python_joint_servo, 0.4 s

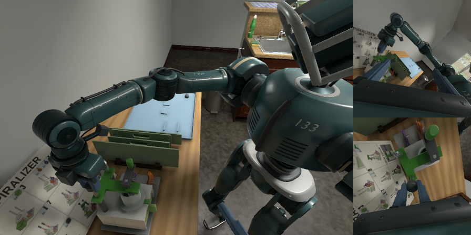R joints 100 8 -91 36 96 -97 -16, 626 -123 260, 0 1 -100, -71 71 1, 26. L joints 56 33 -15 88 -58 85 -19, 483 135 423, -7 -99 -10, -91 2 41, 110. Torso joints 459. Base. Camera 537 190 715, -35 -66 -66, -89 46 1
right.servo_j([1.738, 0.135, -1.591, 0.629, 1.678, -1.697, -0.285])
right.gripper.move(0.026)
left.servo_j([0.977, 0.568, -0.265, 1.539, -1.004, 1.485, -0.335])
left.gripper.move(0.110)
torso.move(0.459)
base.move(0.000, 0.000, 0.000)

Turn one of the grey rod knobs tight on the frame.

right.servo_j([1.744, 0.130, -1.614, 0.608, 1.711, -1.693, 0.675])
right.gripper.move(0.016)
left.servo_j([0.977, 0.567, -0.266, 1.538, -1.005, 1.485, -0.336])
